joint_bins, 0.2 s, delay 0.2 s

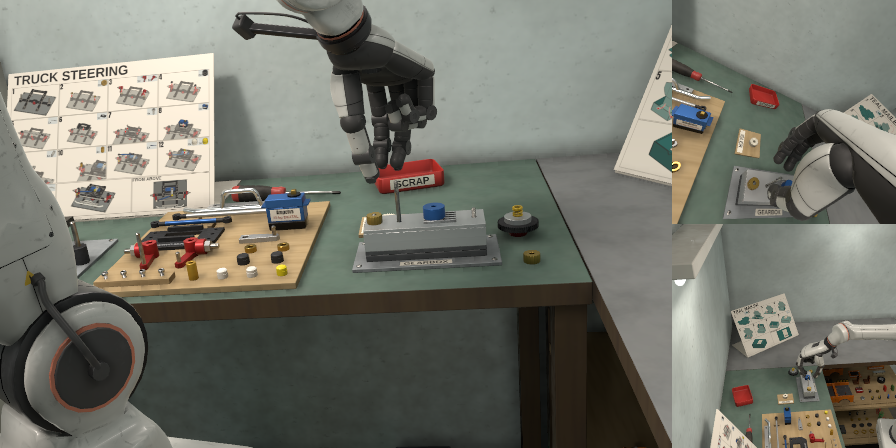R joints 25 -14 120 1 43 -31, 528 -163 143, 3 -3 -100, 98 -21 3, 32, tips 21 40 177, 34 93 178, 9 93 178, -14 57 94, -31 56 85. Torso joints 409. Base. Camera -377 -433 400, 88 33 -34, 32 -94 -11

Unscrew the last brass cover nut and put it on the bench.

127 132 139 135 111 130 61 128 128 128 128 128 128 128 128 128 128 128 128 128 128 128 128 128 128 128
